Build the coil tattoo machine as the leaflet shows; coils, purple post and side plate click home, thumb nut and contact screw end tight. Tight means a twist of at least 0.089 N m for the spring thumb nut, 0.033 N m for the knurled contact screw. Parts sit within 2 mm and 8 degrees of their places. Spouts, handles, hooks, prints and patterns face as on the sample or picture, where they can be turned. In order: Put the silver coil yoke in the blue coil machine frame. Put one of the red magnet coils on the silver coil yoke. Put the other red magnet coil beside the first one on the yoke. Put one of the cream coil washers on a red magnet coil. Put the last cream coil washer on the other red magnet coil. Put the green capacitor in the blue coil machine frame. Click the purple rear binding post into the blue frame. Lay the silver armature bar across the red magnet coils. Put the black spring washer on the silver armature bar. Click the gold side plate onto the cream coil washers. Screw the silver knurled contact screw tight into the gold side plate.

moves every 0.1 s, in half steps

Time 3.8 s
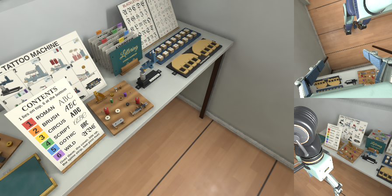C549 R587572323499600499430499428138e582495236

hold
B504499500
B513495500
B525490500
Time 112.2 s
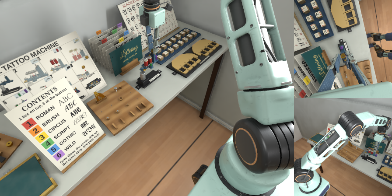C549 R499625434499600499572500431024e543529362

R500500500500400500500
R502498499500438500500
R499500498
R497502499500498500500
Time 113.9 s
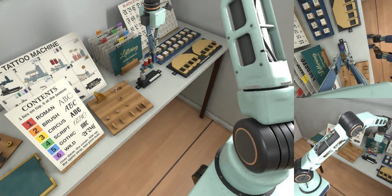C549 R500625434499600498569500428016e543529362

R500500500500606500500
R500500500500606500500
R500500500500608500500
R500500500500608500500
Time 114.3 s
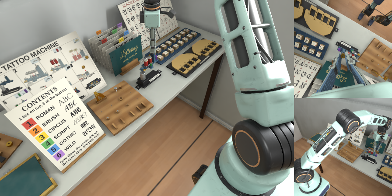C549 R500625434498600499485499401016e538528359

R500500500500606500500
R500500500500606500500
R500500500500608500500
R500500500500606500500
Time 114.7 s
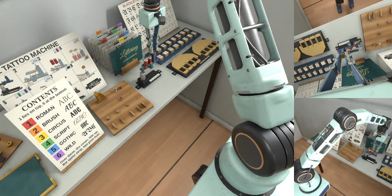C549 R500625434499600500418499442016e533527357

R500500500500606500500
R500500500500606500500e482502495
R500500500500606500500
R500500500500606500500
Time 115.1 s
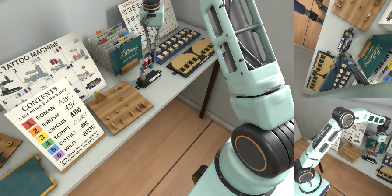C549 R500625434500600500402500519016e528527355

R500500500500606500500
R500500500500606500500
R500500500500608500500
R500500500500608500500
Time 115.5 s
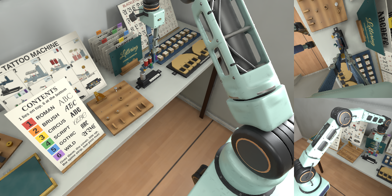C549 R499625434500600499438501578016e523528353

R500500500500606500500
R500500500500606500500
R500500500502606499500
R500500500502608499500
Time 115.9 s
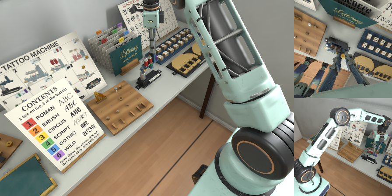C549 R499625434500600499523501597016e518530352

R500500500500606500500
R500500500500606500500
R500500500502608499500
R500500500502600499500
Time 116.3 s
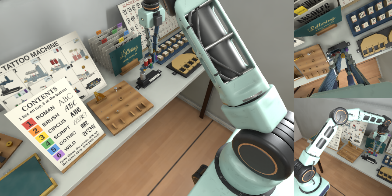C549 R499625434500600499587501550016e513532351

R500500500500560500500
R500500500500522500510
R500500500500504500508
hold
